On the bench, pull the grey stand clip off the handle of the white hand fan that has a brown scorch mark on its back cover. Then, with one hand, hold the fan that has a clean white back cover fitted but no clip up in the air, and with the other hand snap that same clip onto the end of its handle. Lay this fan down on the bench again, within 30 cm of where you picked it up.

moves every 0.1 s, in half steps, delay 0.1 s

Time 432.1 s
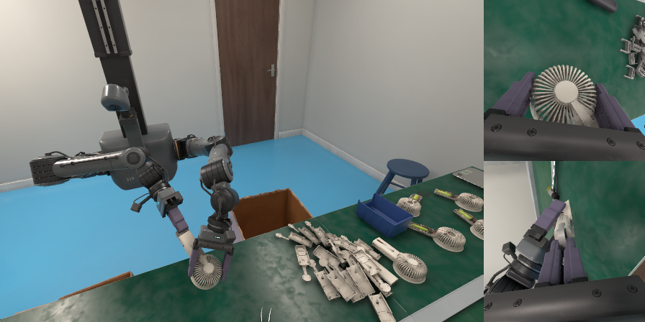C529 R453631377557549434465587534008e340595412 L472649351474581448407465492082e474603461

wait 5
R501502497500500500528
hold
hold
hold
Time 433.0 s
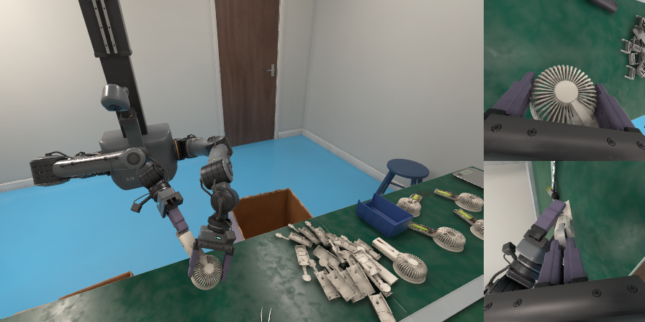C529 R453631377557549434465587534016e340595412 L471649351474581448407465492082e474603461

hold
hold
R500500500498500497500
R499502498493498493500
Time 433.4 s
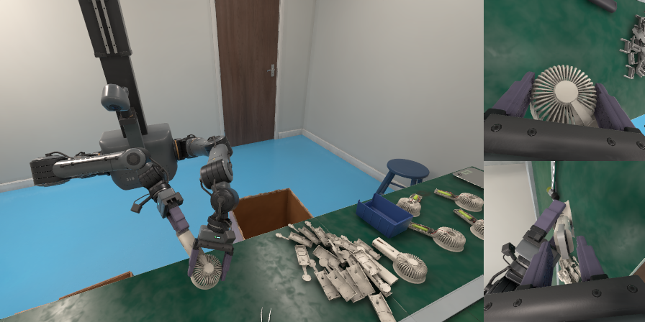C529 R453631376557549434465587534036e340595412 L471648351474581448407465492082e474603462

R499504496487498487500e480506492
R498504494483496482500
R498504494482496480500
R498504494482496480500
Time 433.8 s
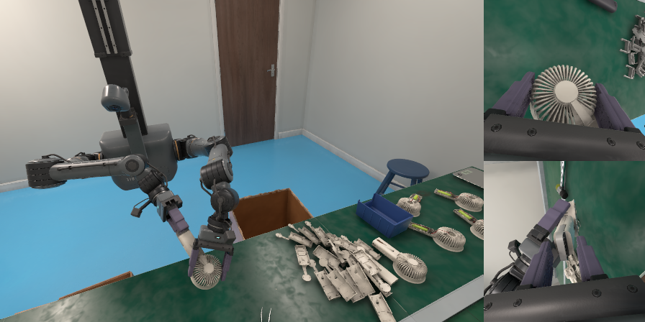C529 R453632375563535431474594524036e335598409 L471648351474581448407465492082e474603461

R499502496485496484500
R498502497490498488500
R499502498494500492500
R499502498498500497500
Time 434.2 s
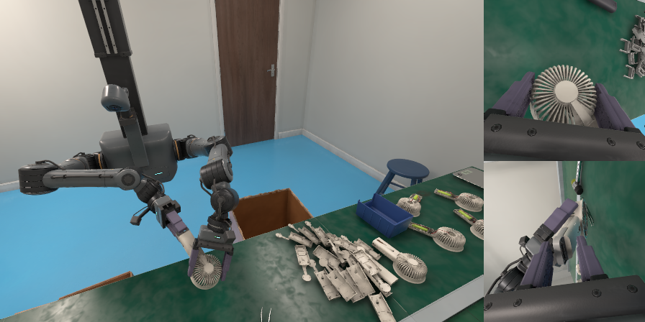C529 R452633375567521429485598515036e331600407 L471648351474581448407465492082e474603461

hold
hold
hold
R501496502500500500495
hold
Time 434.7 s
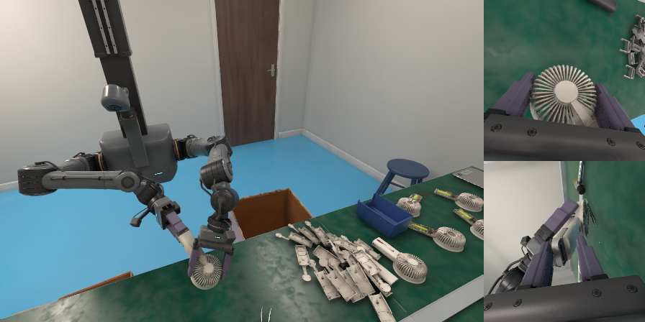C529 R452633374567520429485598514036e331600407 L471648351474581448407465492082e474603461

R503496501500500500495
hold
R500500500500500500495
hold
